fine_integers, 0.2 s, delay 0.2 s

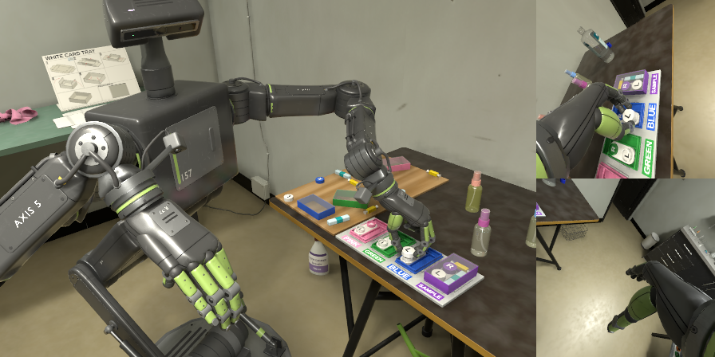R 381 -328 249, 0 0 -100, 100 0 0, 96, tips 15 -12 123, 21 106 124, 4 106 125, -13 107 122, -28 104 102. L 526 158 47, -1 1 -100, -99 -17 0, 21, tips 15 -30 124, 24 -66 125, 6 -66 125, -10 -42 56, -22 -42 51. Base. Camera 709 -628 620, -51 74 -44, 84 53 -8
38053,-32820,24855,-22199,-22195,3,9600,1493,-1202,12307,2112,10563,12425,394,10632,12533,-1255,10667,12163,-2815,10435,10224,52600,15843,4743,-24011,20240,127,2145,1509,-2991,12385,2404,-6645,12527,569,-6627,12526,-1006,-4223,5594,-2202,-4206,5075,0,0,0

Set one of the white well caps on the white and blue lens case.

38062,-32830,24847,-22193,-22187,4,9600,1492,-1200,12307,2112,10562,12425,393,10631,12533,-1256,10666,12164,-2816,10434,10224,52645,15868,4481,-24013,20221,102,660,1608,-4074,12086,2310,-6060,12389,568,-6167,12329,-1055,-4175,5662,-2165,-4207,5061,-4,1,-1
